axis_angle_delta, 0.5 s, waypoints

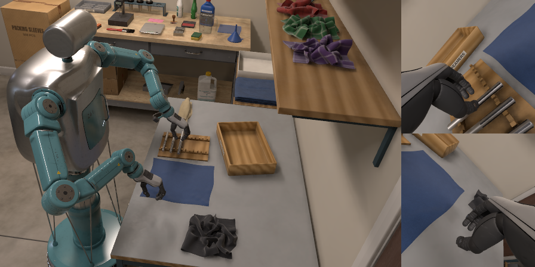R 414 -188 887, 0 0 -100, 100 4 0, 25, tips 15 28 124, 21 67 125, 4 68 125. L 449 230 872, 0 0 -100, -100 -4 0, 15, tips 16 -33 123, 21 -63 124, 4 -64 125. Base. Camera 673 -1177 1960, -7 80 -59, 99 13 6

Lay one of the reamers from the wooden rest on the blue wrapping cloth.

right position: -0.8 -2.1 0.0; rotation: 0.01 -0.03 1.00 2.0; gripper: 2.9; thumb: 0.0 -0.4 0.1; index: 0.0 0.1 0.0; middle: 0.0 0.2 0.1
left position: 0.5 2.1 -3.2; rotation: 0.05 0.01 1.00 0.6; gripper: 2.4; thumb: -0.1 0.6 0.1; index: 0.0 -0.4 0.1; middle: 0.0 -0.2 0.1
base: 0.0 0.0 0.0
